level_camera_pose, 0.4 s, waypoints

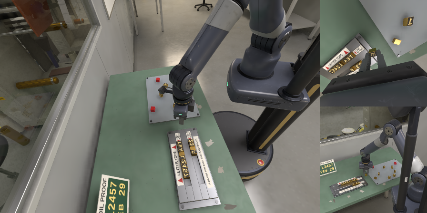R 42 526 380, 0 100 0, 25 0 97, 20. Base. Camera 594, -7 75 66, 100 10 0
R511632345500600500525500597020 B500500500

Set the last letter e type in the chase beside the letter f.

R515632325500600499578500562000
